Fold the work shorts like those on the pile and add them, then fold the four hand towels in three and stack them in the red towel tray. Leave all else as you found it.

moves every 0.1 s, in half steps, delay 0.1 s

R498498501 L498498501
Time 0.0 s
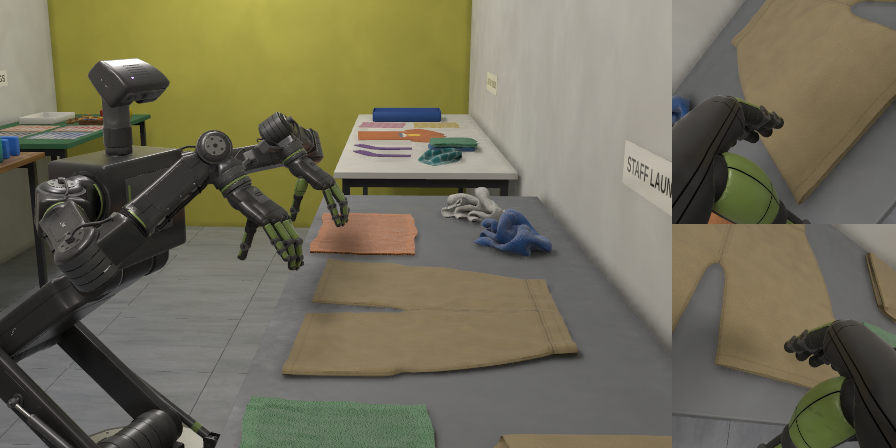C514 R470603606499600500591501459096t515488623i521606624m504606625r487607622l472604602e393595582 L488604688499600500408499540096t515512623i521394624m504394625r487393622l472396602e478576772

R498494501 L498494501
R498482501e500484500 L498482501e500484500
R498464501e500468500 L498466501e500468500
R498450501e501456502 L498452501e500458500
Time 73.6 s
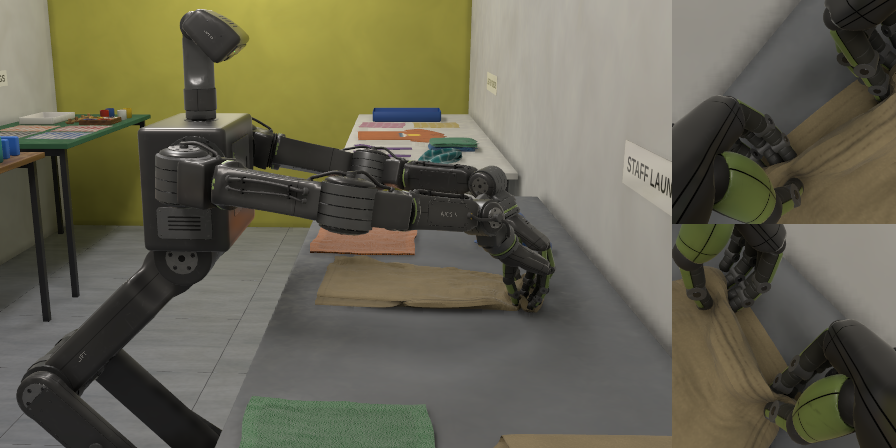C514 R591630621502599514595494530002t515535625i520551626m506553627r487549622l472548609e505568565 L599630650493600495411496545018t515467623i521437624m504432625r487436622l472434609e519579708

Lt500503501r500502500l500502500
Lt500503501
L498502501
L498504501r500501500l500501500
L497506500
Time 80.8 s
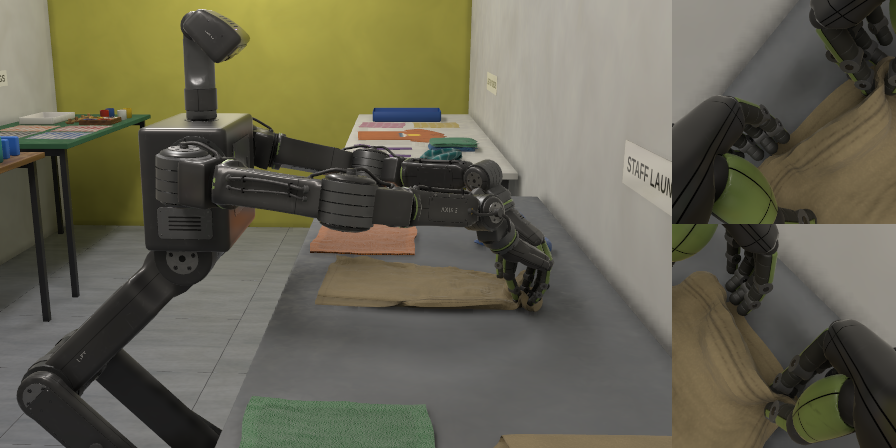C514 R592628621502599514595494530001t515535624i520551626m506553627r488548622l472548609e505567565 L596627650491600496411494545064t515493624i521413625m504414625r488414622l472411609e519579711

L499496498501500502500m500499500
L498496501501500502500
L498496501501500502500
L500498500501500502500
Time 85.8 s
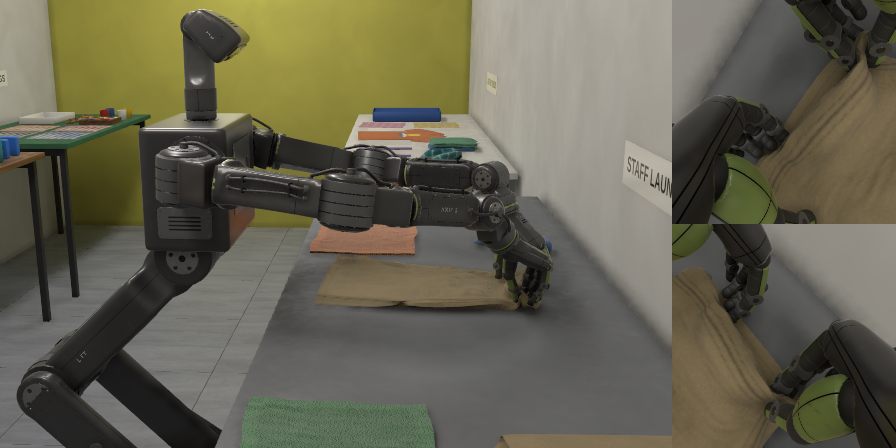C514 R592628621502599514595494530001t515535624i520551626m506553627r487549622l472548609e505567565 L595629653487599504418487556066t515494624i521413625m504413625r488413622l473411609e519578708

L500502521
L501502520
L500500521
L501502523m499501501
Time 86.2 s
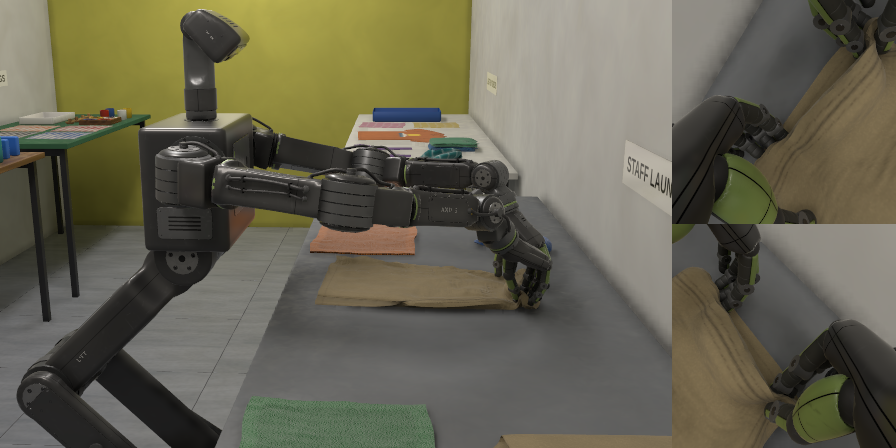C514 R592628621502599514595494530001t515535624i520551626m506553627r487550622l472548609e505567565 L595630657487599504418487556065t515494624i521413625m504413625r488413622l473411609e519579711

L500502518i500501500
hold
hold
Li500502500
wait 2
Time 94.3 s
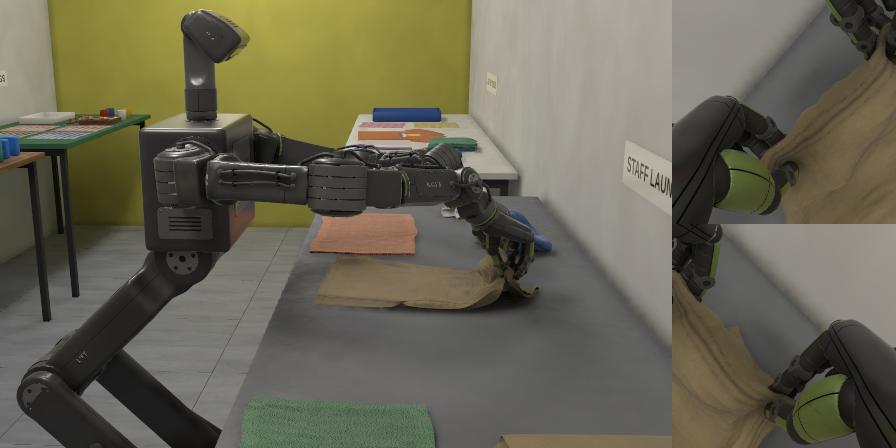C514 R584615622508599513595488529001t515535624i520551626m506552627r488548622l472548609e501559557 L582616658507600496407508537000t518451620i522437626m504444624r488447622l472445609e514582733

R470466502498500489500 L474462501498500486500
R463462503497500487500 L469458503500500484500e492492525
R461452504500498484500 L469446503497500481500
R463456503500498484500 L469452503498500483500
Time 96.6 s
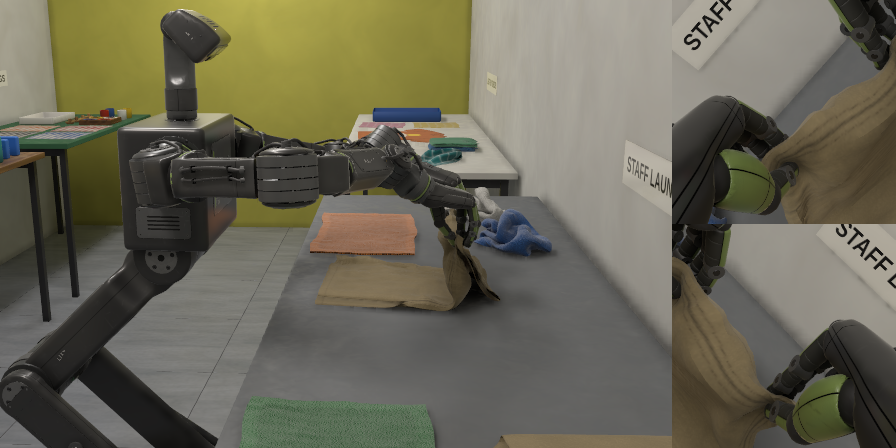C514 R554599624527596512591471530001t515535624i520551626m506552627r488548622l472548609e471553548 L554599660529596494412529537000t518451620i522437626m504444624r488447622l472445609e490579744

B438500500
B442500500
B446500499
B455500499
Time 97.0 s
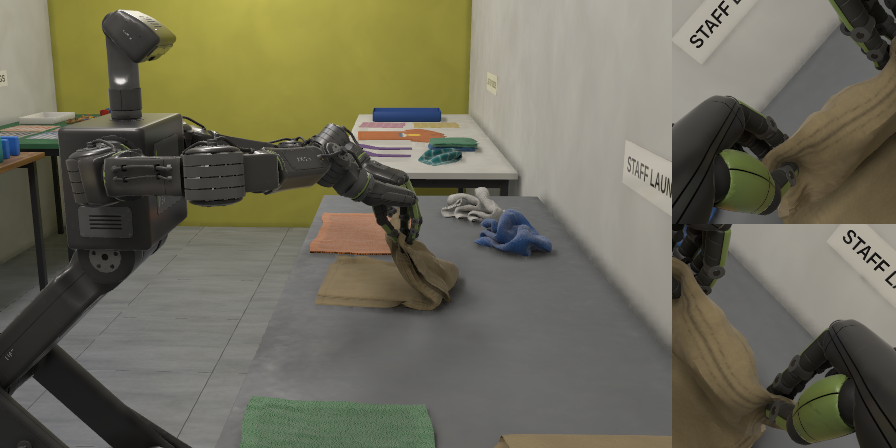C514 R528599626527596512591470530001t515535624i520551626m506552627r488548622l472548609e446553551 L528599662529596494412529537000t518451620i522437626m504444624r488447622l472445609e464579745

B466500499
B480500500
B492500500
hold
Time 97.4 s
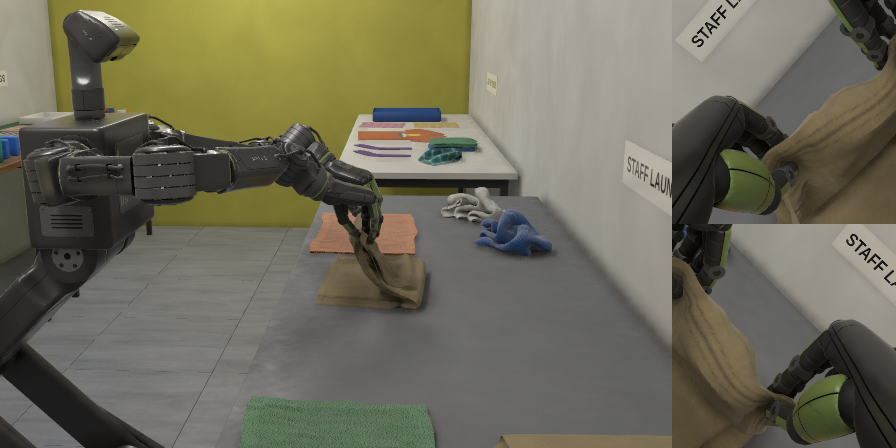C514 R514599627528595512591470530001t515535624i520551626m506552627r488548622l472548609e435553551 L514599663529595493412530537000t518451620i522437626m504444624r488447622l472445609e454579746

hold
hold
hold
L493492501499500498500
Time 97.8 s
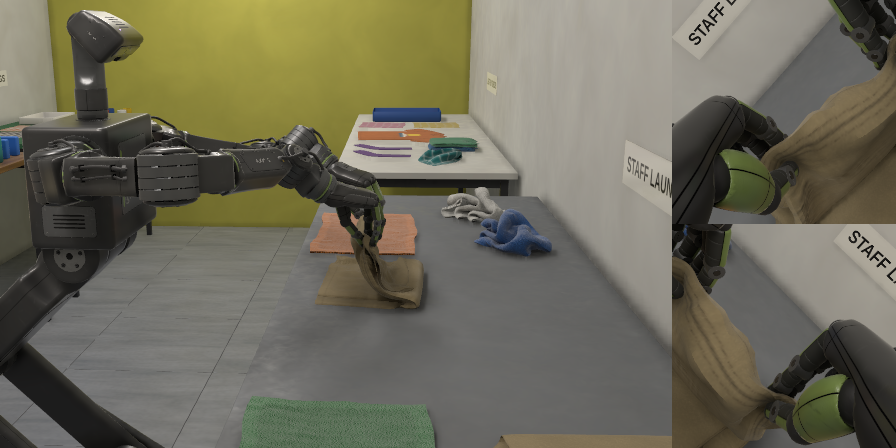C514 R516600627527596512591471530001t515535624i520551626m506552627r488548622l472548609e436553551 L516600663528596494412529537000t518451620i522437626m504444624r488447622l472445609e454579746

hold
hold
hold
hold
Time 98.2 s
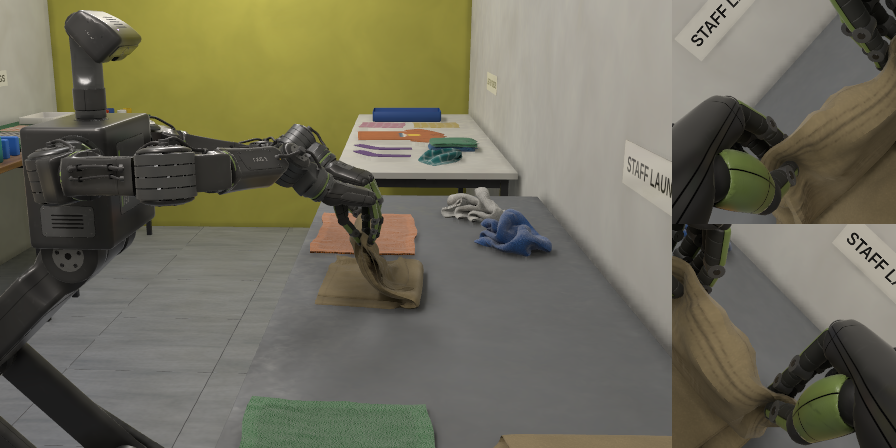C514 R515599627527596512591471530001t515535624i520551626m506552627r488548622l472548609e436553551 L515599663529595493412529537000t518451620i522437626m504444624r488447622l472445609e454579746

hold
R490500501499500496500 L490500501499500496500
R483504502499500493500 L484504503499500493500
R476508502499500490500 L477508504499500490500
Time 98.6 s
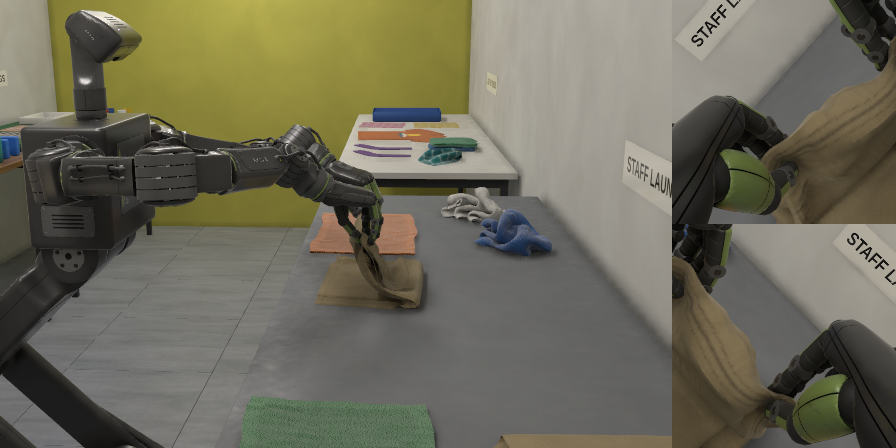C514 R514600627529595511590469530001t515535624i520551626m506552627r488548622l472548609e435554550 L514600663531595493412531537000t518451620i522437626m504444624r488447622l472445609e453580747

R471510504500500487500 L473510502500500487500
R464514504498500483500 L467516505498500483500
R459518504499500480500 L461520504499500480500
R454524505499500477500 L456526504499500477500
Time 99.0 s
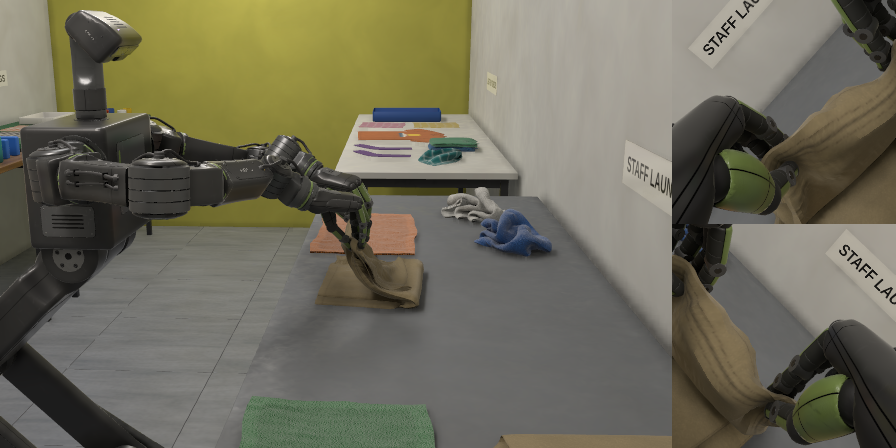C514 R508603628539591510586460530001t515535624i520551626m506553627r488548622l472548609e432561547 L509603664541591492416541536000t518451620i522437626m504444624r488447622l472445609e450586751

R451530505498500473500 L454530505498498473500
R450534506498500473500e484550487 L453534506498498473500
R450538506498500473500 L453538506498500473500
R454540505498500476500 L454540505499500474500e466540513
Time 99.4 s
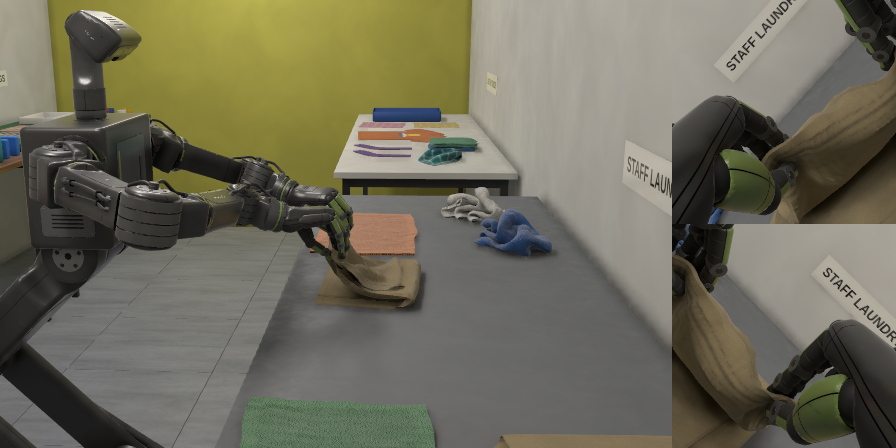C514 R499608629554584510579446531001t515535624i520551626m506553627r488548622l472548609e429569544 L501608665556583492424555535000t518451620i522437626m504444624r488447622l472445609e445593754

R460538506497500481500 L460540506499500480500
R467536505500500484500 L467536505498500483500
R473534505498500486500 L471534504500500484500
R479530503498500489500 L476530502500500487500
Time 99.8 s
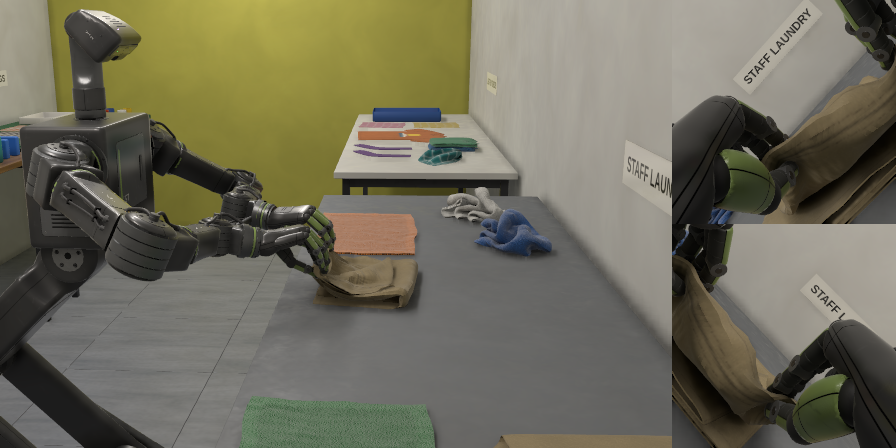C514 R490618630567574509569434531001t515535624i520551626m506553627r488548622l472548609e425583544 L492618666569571490435568534000t518451620i522437626m504444624r488447622l472445609e436603757

R481524503499500490500 L481524503499500490500
R484518500499500493500 L486520502499500493500
R487514500500500494500e498510501 L489514502499500493500
R493508501 L493506501
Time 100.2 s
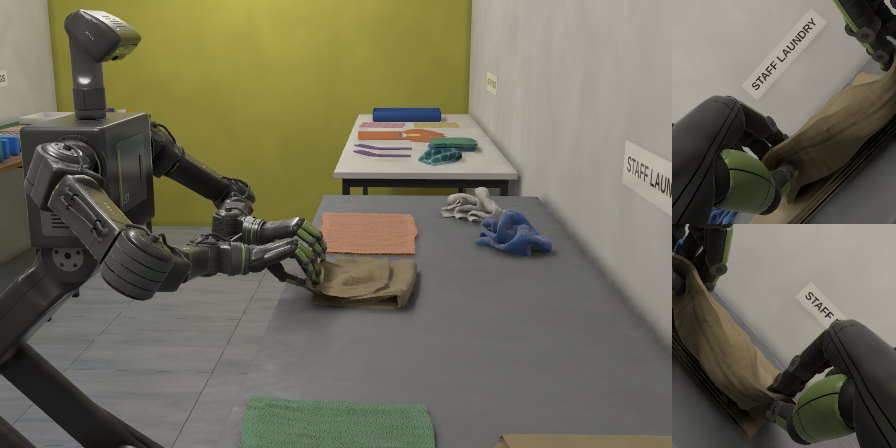C514 R487623630572569508564430532001t515535624i520551626m506553627r488548622l472548609e424588545 L488623666574566490440573534000t518451620i522437626m504444624r488447622l472445609e432607757

hold
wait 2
Rt504533485r500499500l500501500 L497498500
Rt503524490i500488494m498494495r499504500l499505501 Lt499492496i498515495m500503498r500497500l500497500
Rt501507497i501503499m498505498r499511501l498512501 Lt498508502i499505498m500496500r500492500l500493500
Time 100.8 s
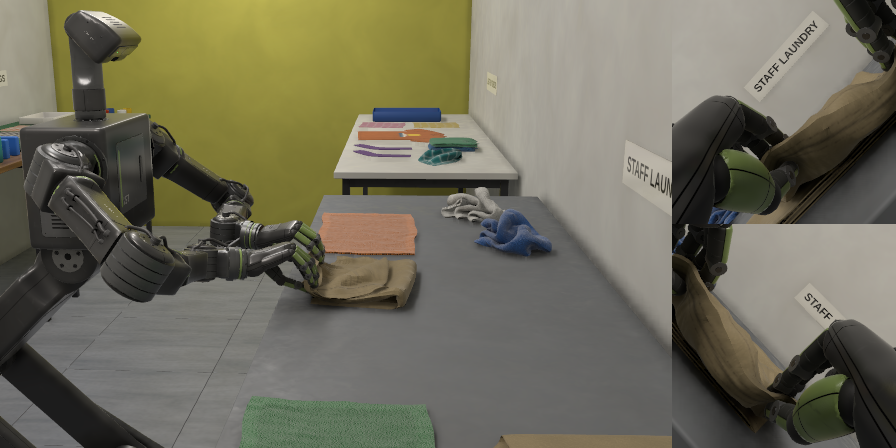C514 R487624630572569508564430532001t515536624i521551626m505553627r487549622l472550609e424588545 L488624666575565490441573534000t518451620i522437626m504444624r488446622l472445609e432608757

Rt500494500i500513501m499511500r500516501l500517500 Lt497520504i499498499m500491501r500493499l500491500
Rt500490500i499514499m500512499r501510499l500514500 Lt497521504i500496499m500490501r500492499l500493500
Rt500488501i499513499m500511500r501507499l501507499 Lt498518503r500493500l501493500
Rt500494500i499505499m500504499r500505499l501504499 Lt499507501
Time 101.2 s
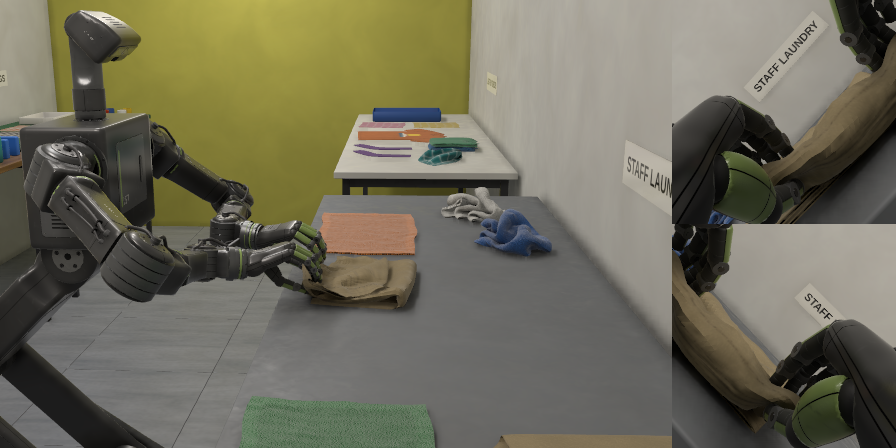C514 R487624630572569508564430532018t515530624i521564626m504564625r488562622l472566610e424588545 L488624666575565490441573534019t515469623i521435625m504435625r488438621l472436609e432608757

Rt500499500i500501500r500504500 Lt500501500
Lt500498500
Rt500502500i500501500m500501500r500497500l500497500 Lm500501500
Rt500506499i500499500m500499500r500496500 Li500501500
Rt501510498i500497499m500498500
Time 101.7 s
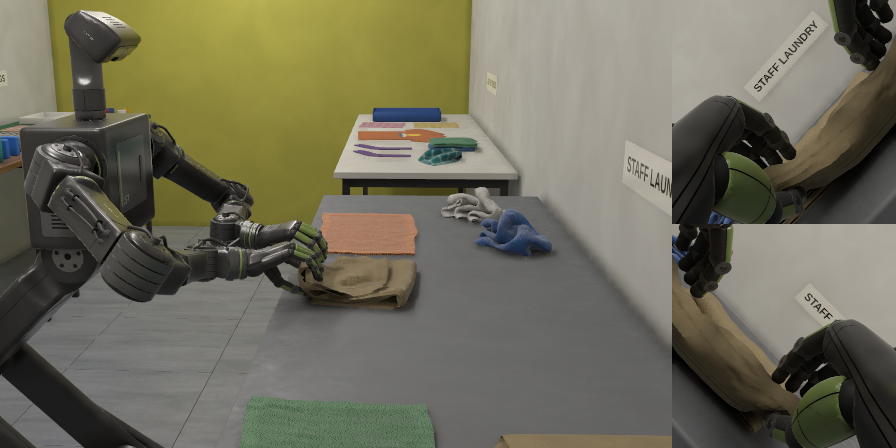C514 R487624630572569508564430532024t515528624i521567625m504567625r488565621l472567609e424588545 L488624666575565490441573534024t515473624i521434625m504434625r488434622l473432609e432608757

Rt501512497i500494498m500497499
Ri500496499l500499500
Rt500503500m500499500r500499500
Rt499498501i500501501l500499500
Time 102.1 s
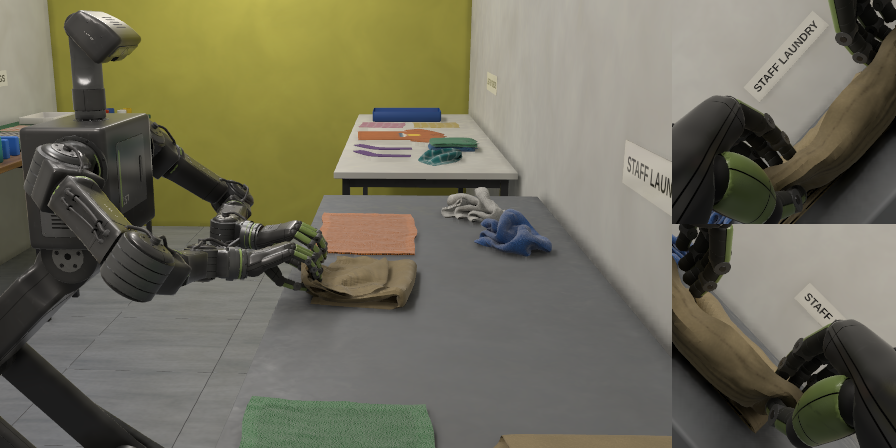C514 R487624630572569508564430532010t516538622i521562624m504564624r488563621l472565609e424588545 L488624666575565490441573534023t515472624i521435625m504434625r488434622l473432609e432608757

Rt499496502i500502501r500498500l500499500
R498498501498500504500t499496501r500498500l500498500 L497498500501500504500
R497498500498500510500r500498500 L497500500501500510500
R496498501498502513500l500498500 L499498498500500513500
R496500501499502514500t500498500r500499500 L498500501500500513500e513484500
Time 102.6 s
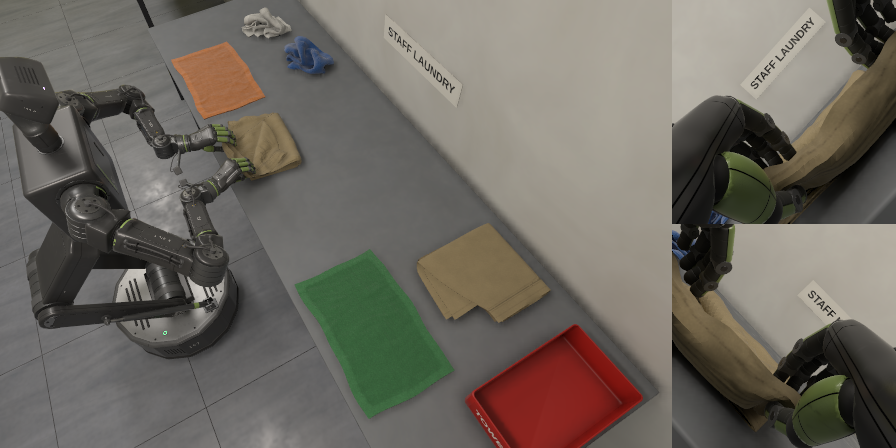C558 R412781482554571544538432563014t515534623i521564625m504564625r488560622l472562609e406744376 L393781513566568531430571495023t515472624i521435625m504434625r488434622l473432609e297764559

R496500501491502511500 L498500500494500513500
R496500499491502511500 L496500499494500515500
R494500497490502514500t500499501 L495500497492500515500
R494498497488502516500 L495498497492500515500
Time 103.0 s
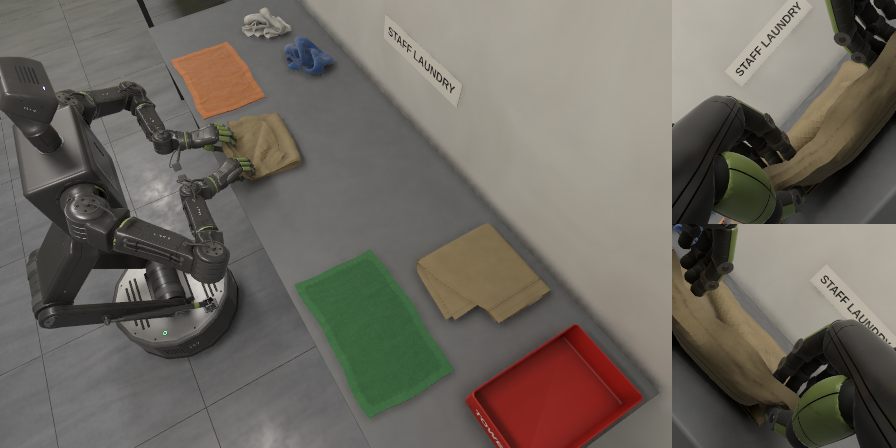C558 R411782481548579537546441567016t515532623i521564625m504564625r488560622l472561609e407741378 L393782512558577527422562492023t515472624i521435625m504434625r488434622l473432609e300761560

R492500499486500516500i500501500 L494500497491500519500
R492502499486502518500 L494502497491500521500
R492500497486502518500 L494500497489500522500
R491500495484502518500e510472511 L491500495489500522500
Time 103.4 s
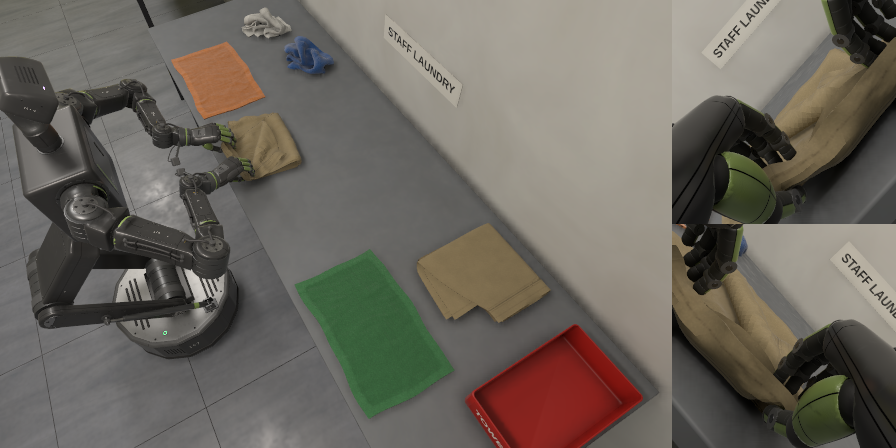C558 R409783481537588528553455571018t515532624i521565625m504564625r488560622l472561609e409737380 L391783512546586521414549488023t515472624i521435625m504435625r488434622l473432609e302758561

R489502495487502520500e509472509 L491502493489500522500
R489504493489500522500 L489504493487500524500
R487504494489500522500 L489502495487500524500
R487502492489500522500 L487502494487500524500
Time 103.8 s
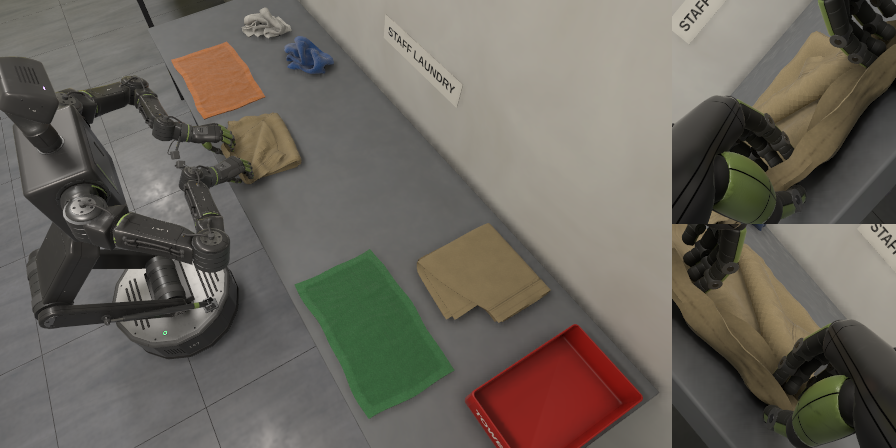C558 R407784479523595519560471575018t515532624i521565625m504564625r488560622l472561609e410732381 L389784510530595512407532484023t515472624i521435625m504434625r488434622l473432609e305756562

R485502492489500522500 L485502494489500524500
R485502492489500520500 L485502492489500522500
R485500492488500518500t500496500i500501501m500502501r500508500l500507500 L485500492489498520500
R482500490490500516500r500509500 L485500492490500518500
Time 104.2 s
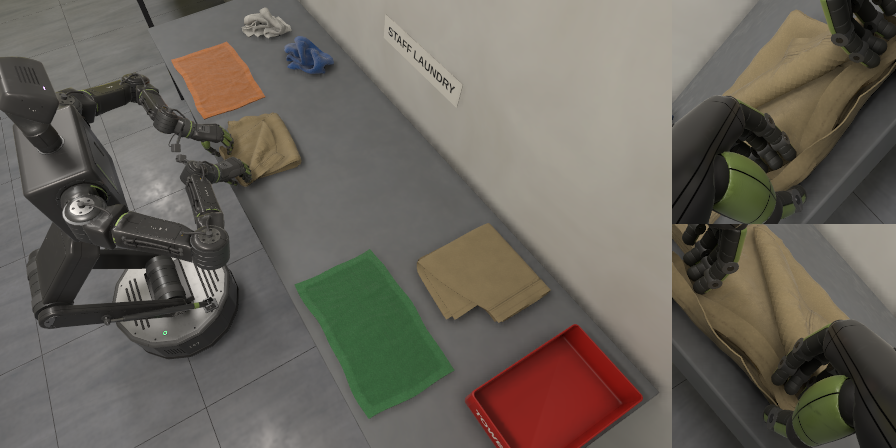C558 R403785477508599511563487576018t515532624i521565625m504564625r488560622l472561609e411729382 L385785509513599504403514481023t515472624i521435625m504434625r488434622l473432609e308754562

R482500490493500511500r500509500 L485498492494500513500
R481498491495500509500 L482498490495500509500
R481498491497500506500 L482498490497500506500
R482498490497500506500 L483500492497500506500e502492502
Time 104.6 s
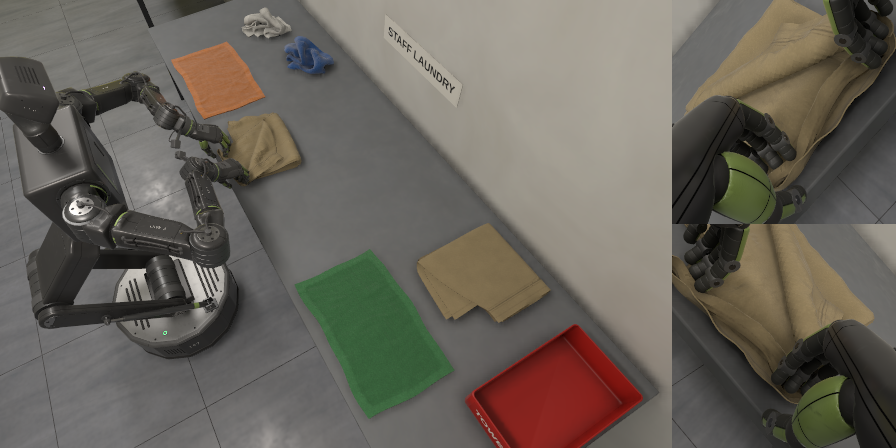C558 R400785475500600506564495577023t515528624i521566626m504566626r487570622l472568609e411728382 L382785507505600499402505481023t515472624i521435625m504434625r488434622l473432609e308753562

R482500490497500506500r500499500 L485498492
R484500490497500505500 L485498492499500504500i500500501
R485498492499500504500r500497500 L485500492497500506500
R487498492499500504500r500497500 L487498494
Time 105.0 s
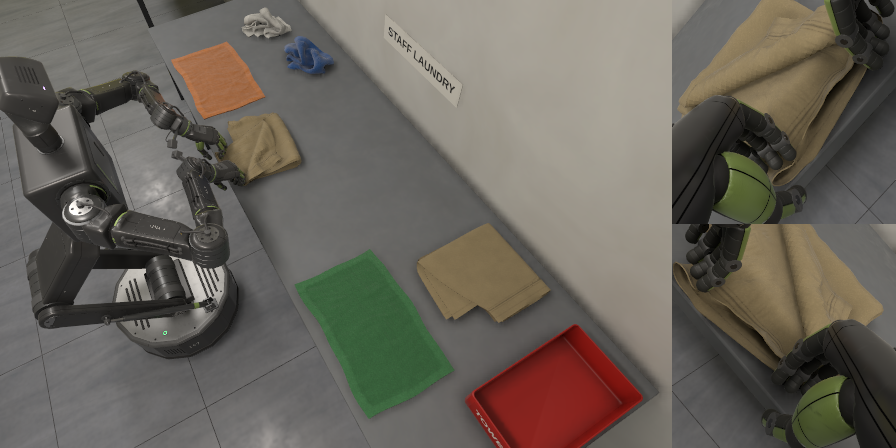C558 R396785473495600504564500577023t515528624i521566626m504566626r488569622l472568609e411728381 L378785505501600497402500481023t515472624i521434625m504434625r488434622l473432609e309752563

R491498495 L491500495
R496498499
Re501494504
hold
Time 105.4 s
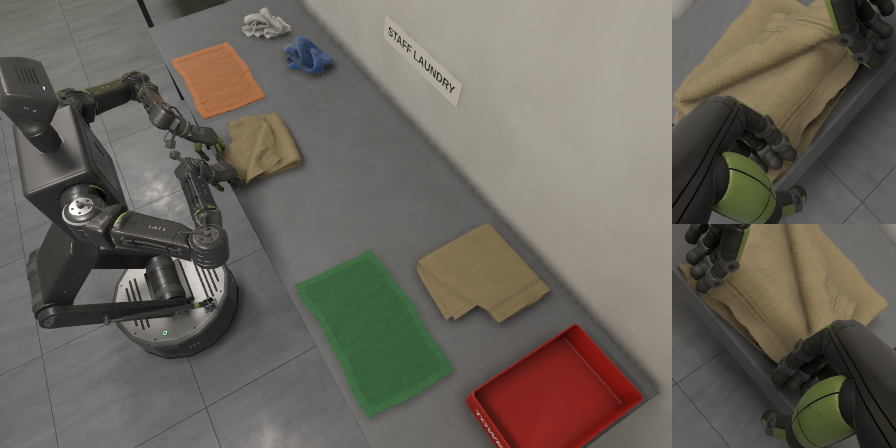C558 R394785472494600503564502577023t515528624i521566626m504566626r488567622l472568609e411727381 L377786504499600496402499481023t515472624i521435626m504434625r488434622l473432609e308752562

hold
hold
hold
R505488493t500489500i500511500m500511500r500511500l501511500 L504486501500502500500t500507500i500492499m500492500r500493500l500492500
R512476488t500478500i500522500m500521500r500522500l499522500 L508474503500504500500
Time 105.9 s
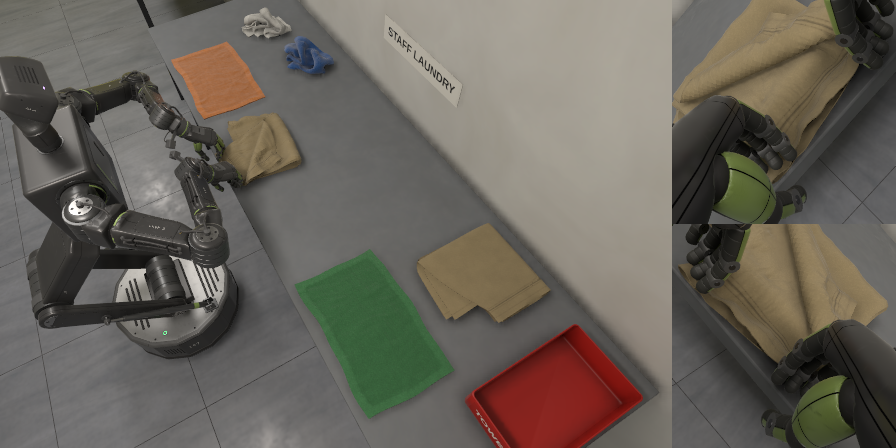C558 R394785472494600503564502577024t515528624i521566626m504566626r488567622l472568609e411726380 L377785504499600496402498481023t515472624i521435626m504434625r488434622l473432609e309752563

R520464483l500520500 L515464504500506500500i500494500r500494500
R524460481i500512499m500512499 L521460505500506500500
R533458477 L529460506500508500500
R543460474 L539462507500510500500
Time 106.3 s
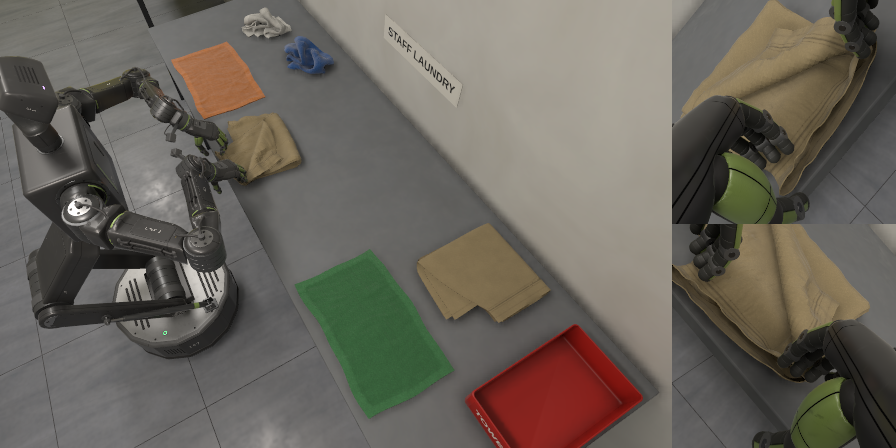C558 R399778469494600503564502577065t515507624i521587626m504587625r487588622l472590609e409721373 L381778505499600496401498486037t515479624i521427626m504427625r488427622l473424609e312747563

R553466472498506500500m500501500 L551476505500512502500
R563474471498510500500 L563488503500512502500
R575478471498512500500 L577492499500512502500
R581480473496512501500 L586492494500514500500
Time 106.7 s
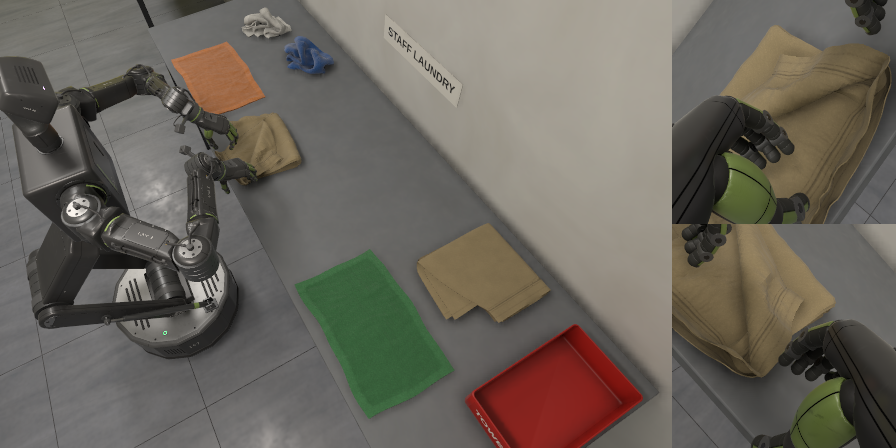C558 R410772463494600502567502574067t515506624i521588625m504588625r487588622l472590609e407719368 L392774506497600496400497493037t515479624i521427626m504427625r488427622l473424609e318745561

R583482474496512501500e495486491 L591494489500514500500
R582486479498512498500e497488496 L595496485500512500500
R576490483498512498500e500492502 L593496483500510500500
R569494486498510500500 L584498482500510500500
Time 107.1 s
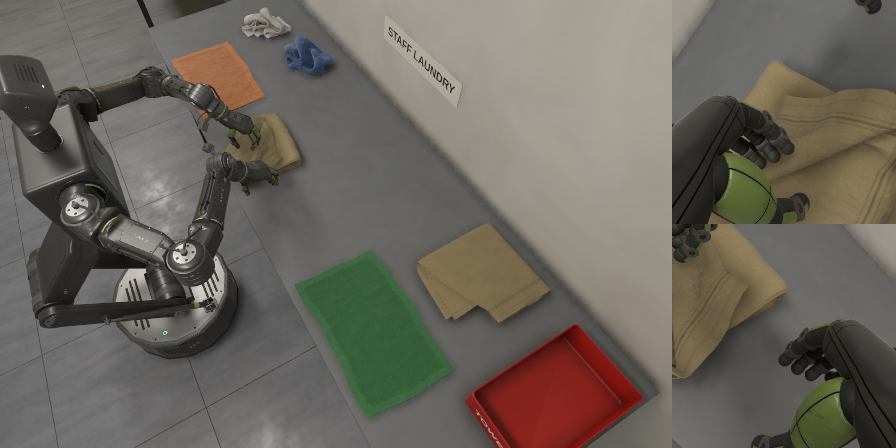C558 R431768457493600501574505567067t515506624i521588625m504588625r487588622l472590609e405716364 L414773504495600497400495505037t515479624i521427626m504427625r488427622l473424609e335742550

R559492492498508498500 L572496484500508500500
R548492495500506498500 L561494487500506498500
R536496497500504498500 L549498489500504498500
R528498498498504498500 L537498493500504498500
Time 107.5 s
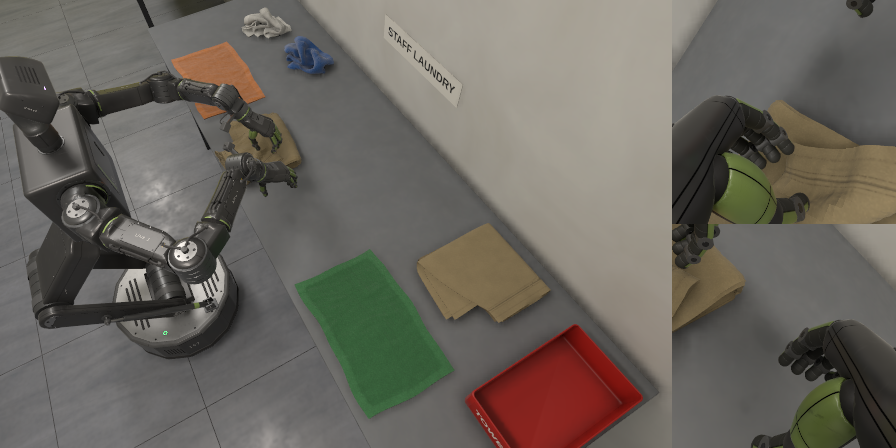C558 R442768455493600500577505563067t515506624i521588625m504588625r487588622l472590609e406716366 L429773501493600497401494510037t515479624i521427626m504427625r488427622l473424609e342739543

R516498500 L520498495
hold
hold
R496496501
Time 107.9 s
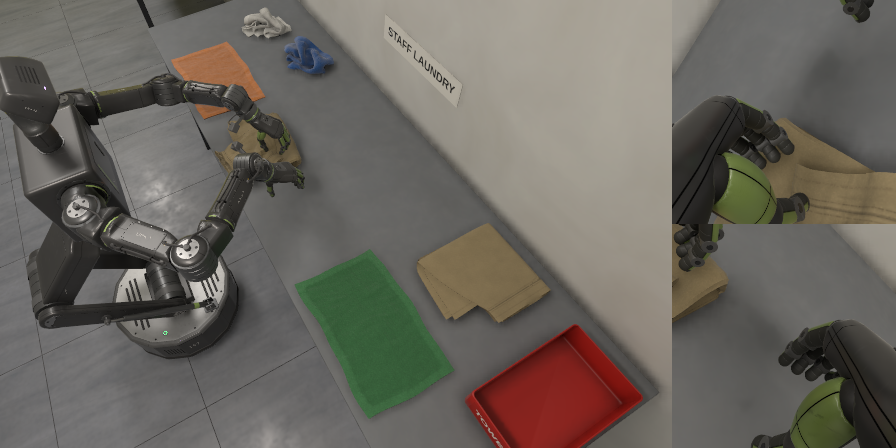C558 R447768455494600499578506562067t515506624i521588625m504588625r487588622l472590609e407716367 L434773499494600497401494512037t515479624i521427626m504427625r488427622l473424609e346738538

hold
hold
L498498502
hold
hold
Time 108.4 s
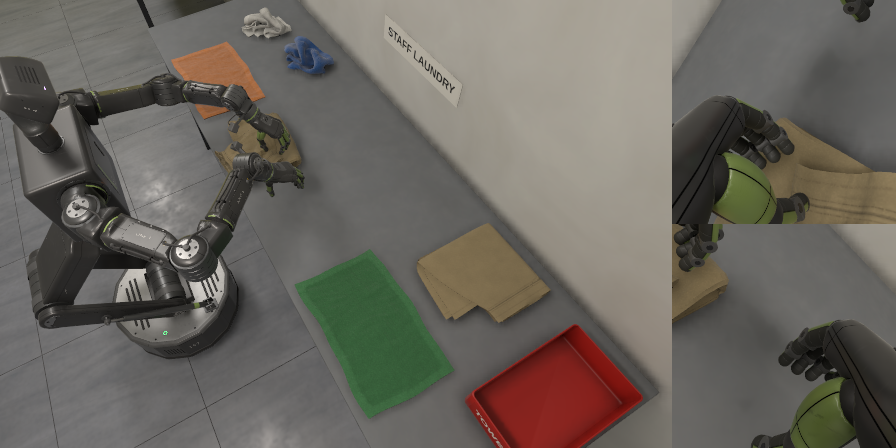C558 R447768455494600499578506562067t515506624i521588625m504588625r487588622l472590609e407716367 L434773500494600497401495512037t515479624i521427626m504427625r488427622l473424609e346738539

hold
L496504501502496500500
L492512501502492498500
L488520502499488496500
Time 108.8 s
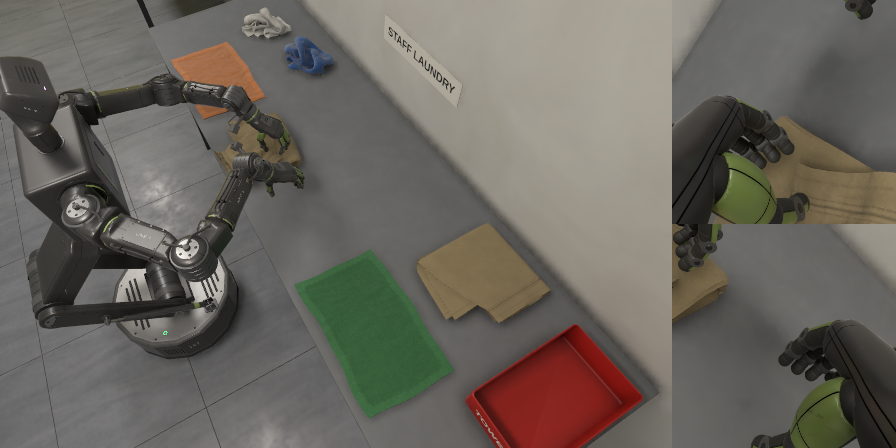C558 R447768455494600499578506562067t515506624i521588625m504588625r487588622l472590609e407716367 L434775500495600497401495509037t515479624i521427626m504427625r488427622l473424609e345739539

L486526504499486496500e486516512
L486528504499484496500
L486528502499484494500
L490520501499486496500
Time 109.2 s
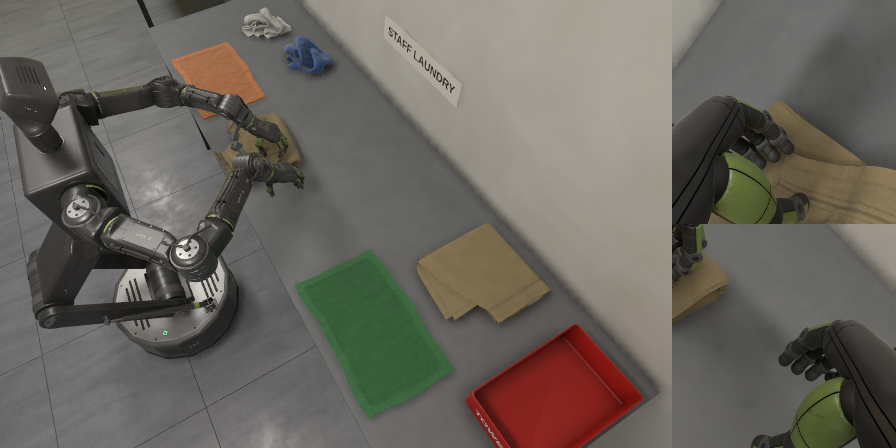C558 R447768455494600499578506562067t515506624i521588625m504588625r487588622l472590609e407716367 L432780500498600496400498499037t515479624i521427626m504427625r488427622l473424609e343742541

L492514501502490498500
hold
hold
hold
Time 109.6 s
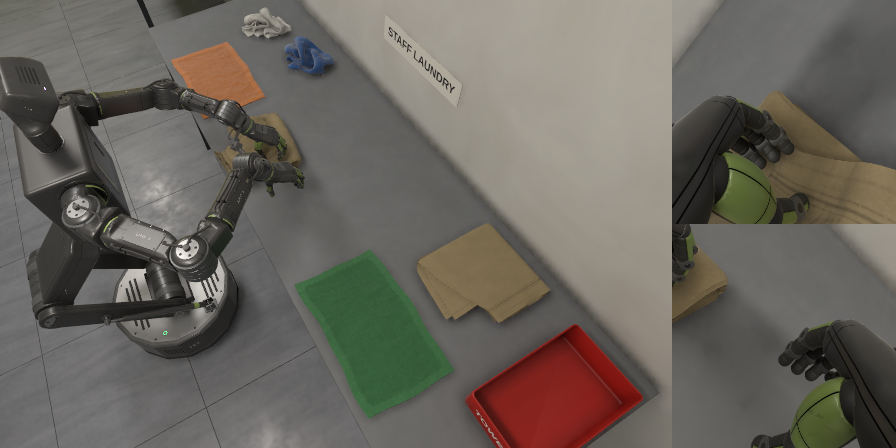C558 R447768455494600499578506562067t515506624i521588625m504588625r487588622l472590609e407716367 L431783500500600497400500493037t515479624i521427626m504427625r488427622l473424609e342745541

hold
L498500500
hold
L496500501
L496500501
L498502500
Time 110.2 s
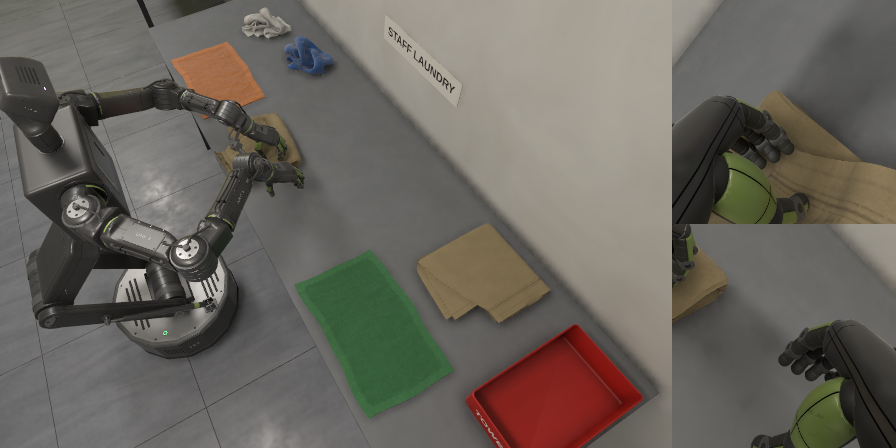C558 R447768455494600499578506562067t515506624i521588625m504588625r487588622l472590609e407716367 L431783500500600497400500493037t515479624i521427626m504426625r488427622l473424609e342745541

hold
L498500500
L496500501
hold
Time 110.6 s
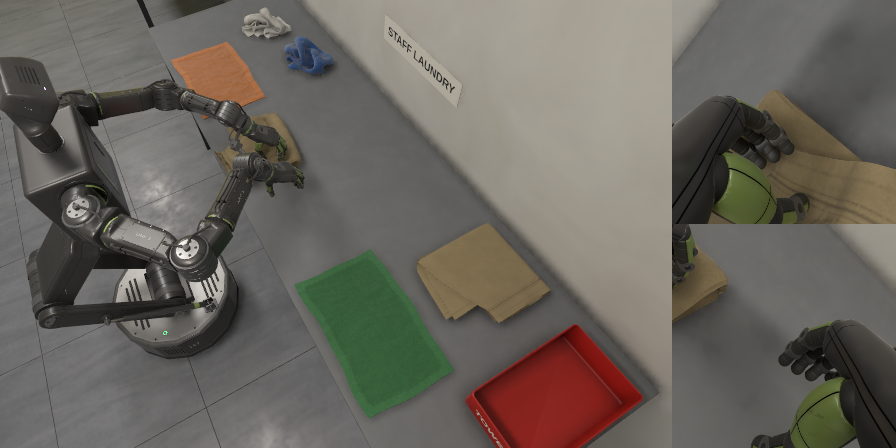C558 R447768455494600499578506562067t515506624i521588625m504588625r487588622l472590609e407716367 L431784500500600497400500493037t515479624i521427626m504426625r488427622l473424609e342745541

L498500500
L498502500
hold
hold
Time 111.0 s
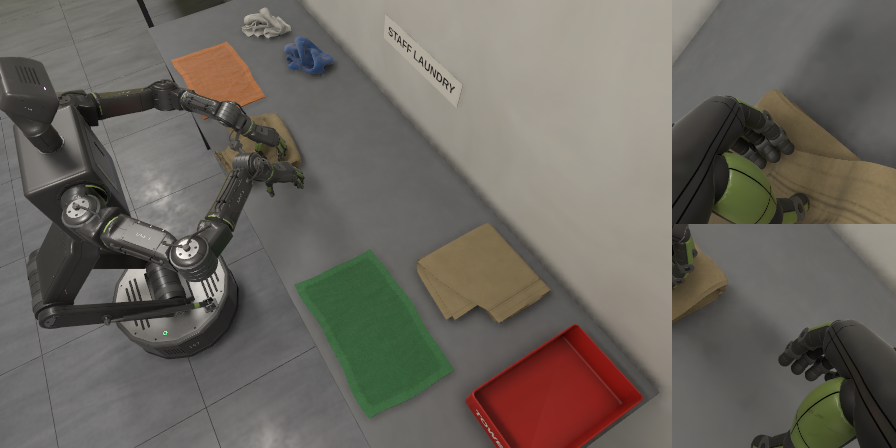C558 R447768455494600499578506562067t515506624i521588625m504588625r487588622l472590609e407716367 L431785500500600497400500493037t515479624i521427626m504426625r488427622l473424609e342746541

hold
Lm501501500
L498500502
hold
L498500500i500499499
L496500501
L496502501t501500501i500499500
hold
L498500500m499500500
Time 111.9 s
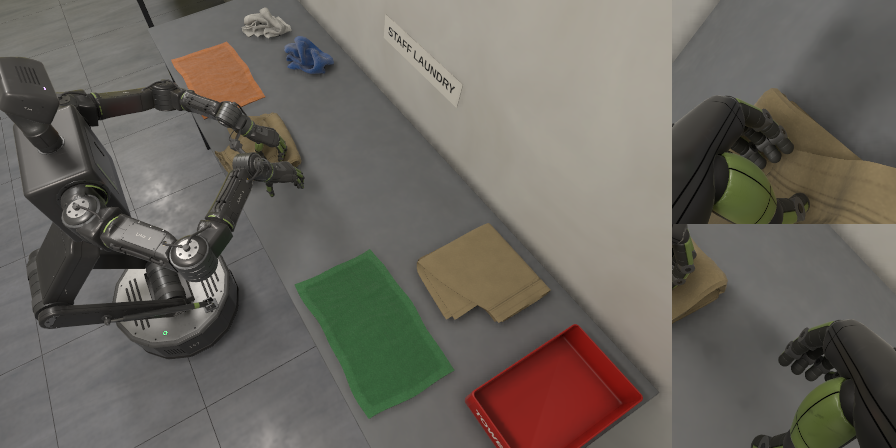C558 R447768455494600499578506562067t515506624i521588625m504588625r487588622l472590609e407716367 L431785500500600497400500493037t515479625i521427625m504427625r488427622l473424609e341746541

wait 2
Lt500493499i500504500m500505500r500505500l500505500
L496500501
L494500501t500493499i500505500r500505500
L492500501t500495500i500505500m500505500r500505500l500505500
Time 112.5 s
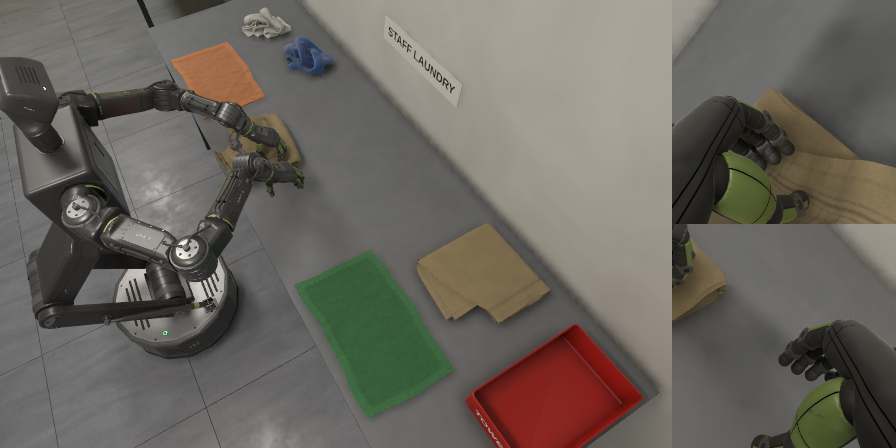C558 R447768455494600499578506562067t515506624i521588625m504588625r487588622l472590609e407716367 L431785500500600497400500493029t515475624i521430625m504431625r488431622l473429609e341746541

Li500505500m500505500r500505500l500505500
L494500499t500496500i500505500m500505500r500505500l500505500
L494500499t500495500i500505500m500505500r500505500l500505500
L494500501t500495500i500506500m500505500r500505500l500505500
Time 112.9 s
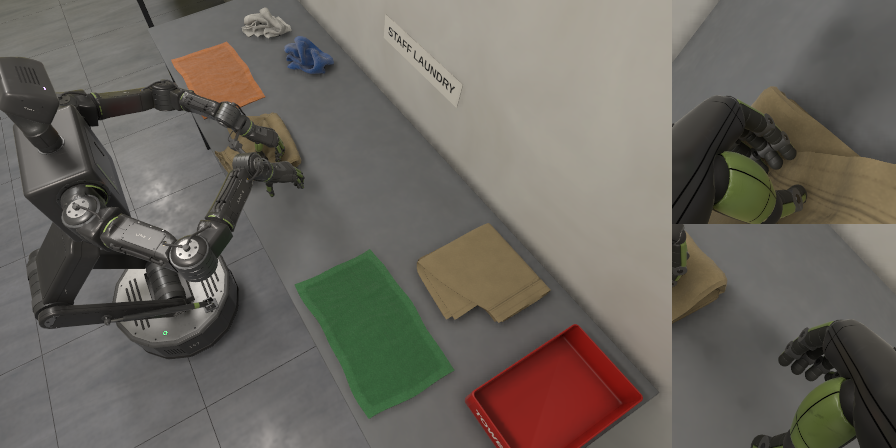C558 R447768455494600499578506562067t515506624i521588625m504588625r487588622l472590609e407716367 L430785500500600497400500493021t515471625i521435626m504435626r488437622l473434609e341746541

L494500501t500495500i500506500m500506500r500505500l500505500
L494500499t500494500i500506500m500506500r500505500l500505500
L492500501t500494499i500507499m500506499r500505500l500505500
L492500501t500493499i500507499m500507499r500505500l500505500
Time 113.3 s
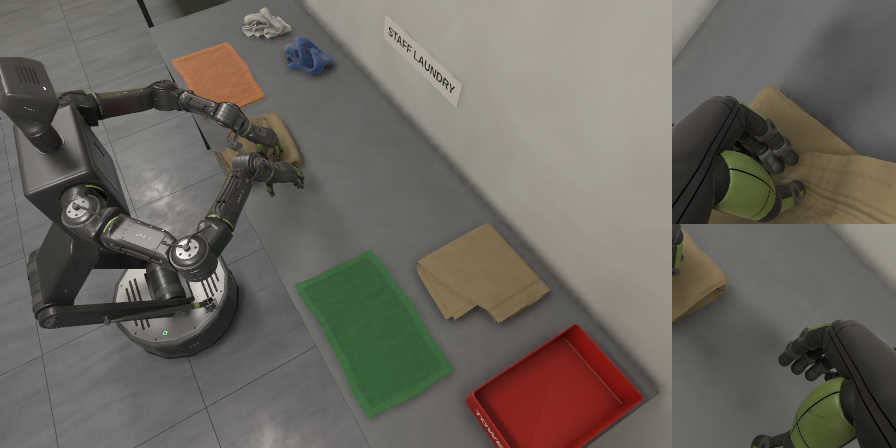C558 R447768455494600499578506562067t515506624i521588625m504588625r487588622l472590609e407716367 L429785500500600497400500493011t515466625i521441626m504440626r488443622l472440609e340746542

L494500501t500493499i500507499m500507499r500506500l500505500
L494500501r500506500l500505500
L494500501t500494500i500506500m501506500r500506500l500505500
Lt500496499i500506499m501506499r500505499l500505500
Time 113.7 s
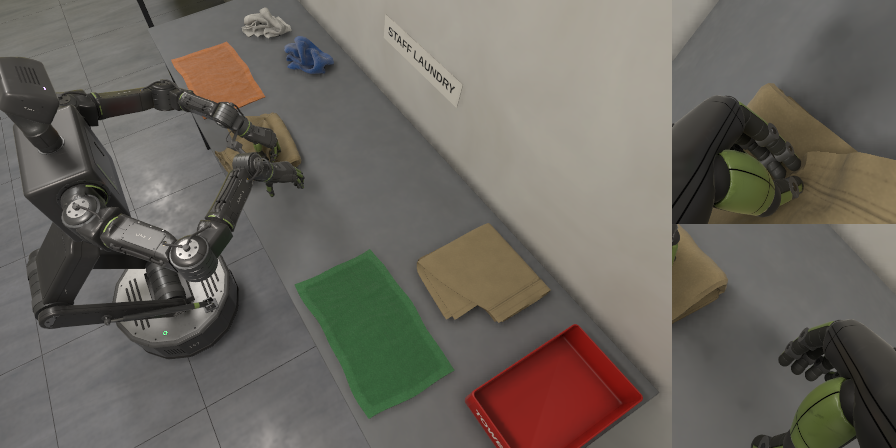C558 R447768455494600499578506562067t515506624i521588625m504588625r487588622l472590609e407716367 L428785500500600497400500493002t515463625i521446626m503446626r487448622l472446609e340747542

Lt500498499i500507498m500507499
Lt501489497i499506498m500504498
Lt502476491i498511495m501506496
Lt504465485i497516493m501508495
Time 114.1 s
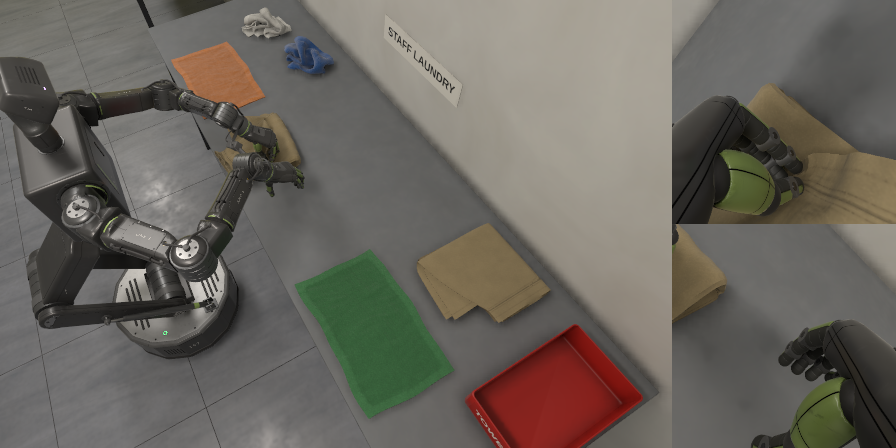C558 R447768455494600499578506562067t515506624i521588625m504588625r487588622l472590609e407716367 L428785500500600497400500493000t515463625i522448626m503449626r487453621l472451609e340747542

Lt504464482i498519491m501509494
hold
Lt504477487i495512494m501509495
Li498514493
